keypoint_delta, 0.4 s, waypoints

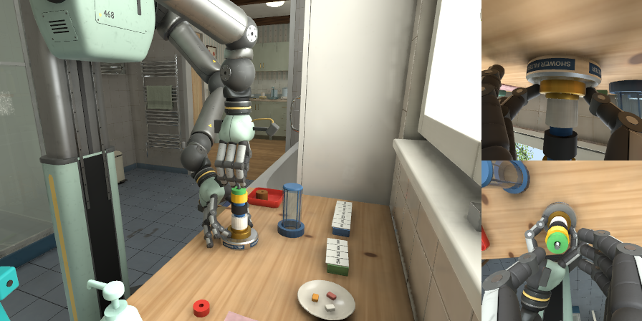R -6 211 656, 0 100 0, -38 0 -93, 44, tips 0 -30 145, 23 28 146, 0 31 147, -23 29 146. L -11 350 668, 53 62 -58, 74 0 67, 52, tips 0 37 144, 23 -78 145, 0 -33 146, -23 -78 145. Base. Camera 385, 0 25 97, 100 0 0

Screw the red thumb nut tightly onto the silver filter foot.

R458492346502500509495500493t500494499i500506500m500503500r500505500 L498502500490501490511502510t500468490i500500500m500545481r500500500 B500500500
